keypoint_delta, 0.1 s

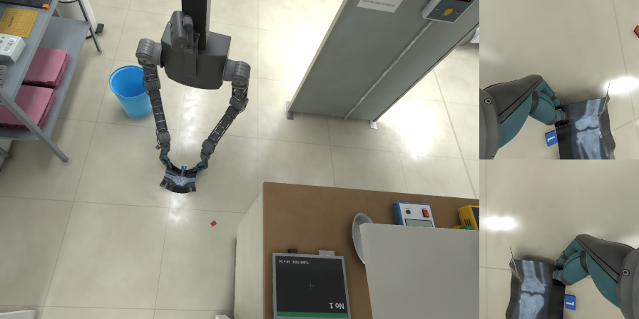R -212 1864 775, 55 48 -69, -58 81 10, 0, tips 15 40 124, 22 50 125, 3 49 125, -12 48 122. L -36 1864 754, -75 47 -46, -57 -82 9, 0, tips 15 -40 124, 20 -50 125, 3 -51 125, -12 -47 121. Base. Camera 1910, 13 90 42, 99 -15 0

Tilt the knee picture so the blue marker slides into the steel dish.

R500497500504495499499503500t501524489i497480490m502494497r500498499 L499496501502501498502501498t501475489i499519491m502508496r500500500 B500500500
